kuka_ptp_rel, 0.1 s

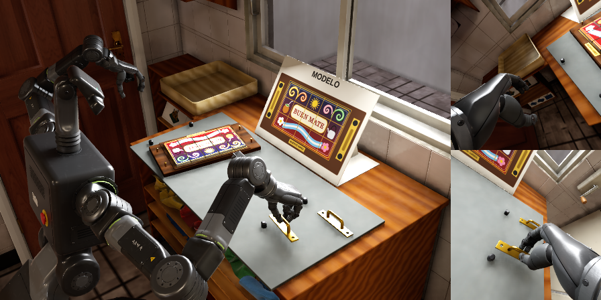R joints 135 88 -102 114 -103 80 -142, 458 -443 954, 0 0 -100, 98 -20 0, 5, tips 15 36 124, 24 56 125, 7 57 125, -10 40 60, -21 39 54. L joints 132 84 -81 120 88 -95 40, 411 379 1034, 0 0 -100, -100 -9 0, 58, tips 15 -10 125, 24 -84 125, 7 -83 125, -10 -40 66, -21 -39 60. Torso joints 164. Base. Camera -168 -1196 1811, 44 71 -54, 83 -56 -7

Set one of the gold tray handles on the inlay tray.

R: PTP_REL {A1 2.50, A2 -4.15, A3 -3.43, A4 0.09, A5 0.11, A6 -0.54, A7 4.32}
R: GRIP(0.0)
